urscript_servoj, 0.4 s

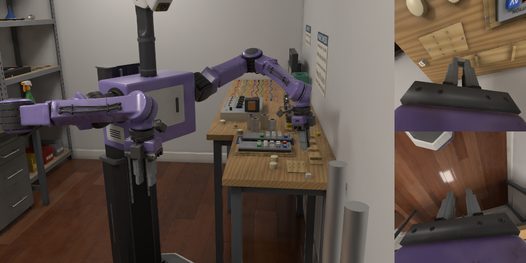R joints 152 81 38 131 66 111 -102, 373 -307 141, 0 0 -100, 92 38 0, 28. L joints 148 68 21 108 -57 -78 53, 488 396 79, 14 1 -99, -7 100 0, 15. Torso joints 674. Base. Camera 1198 -962 589, -66 70 -29, 73 68 -3
servoj([2.6490, 1.4057, 0.6565, 2.2857, 1.1539, 1.9433, -1.7860]) # right
rq_move(179) # right
servoj([2.5847, 1.1784, 0.3720, 1.8832, -0.9990, -1.3558, 0.9280]) # left
rq_move(215) # left
set_torso([0.674])
set_base([0.000, 0.000, 0.0000])

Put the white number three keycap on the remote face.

servoj([2.6507, 1.4088, 0.6557, 2.2879, 1.1500, 1.9460, -1.7869]) # right
servoj([2.6565, 1.8894, 0.6359, 2.1203, -0.9805, -2.1011, 0.3315]) # left
rq_move(254) # left
set_base([0.000, 0.000, 0.0001])
